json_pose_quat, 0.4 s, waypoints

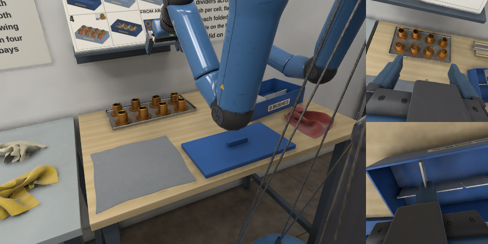R 472 -248 76, 0 0 -100, -10 -100 0, 2. L 515 156 338, 72 -19 -67, -25 -97 0, 94. Base. Camera -217 606 500, 72 -51 -47, -60 -80 -5
{"right": {"position": [0.472, -0.248, 0.076], "rotation": [0.002, 0.999, -0.049, -0.001], "gripper": 0.002}, "left": {"position": [0.515, 0.156, 0.338], "rotation": [0.052, 0.906, -0.114, 0.404], "gripper": 0.094}, "base": [0.000, 0.000, 0.000]}

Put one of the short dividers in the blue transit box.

{"right": {"position": [0.472, -0.248, 0.061], "rotation": [0.002, 0.999, -0.048, -0.001], "gripper": 0.000}, "left": {"position": [0.515, 0.155, 0.337], "rotation": [0.048, 0.906, -0.115, 0.403]}}
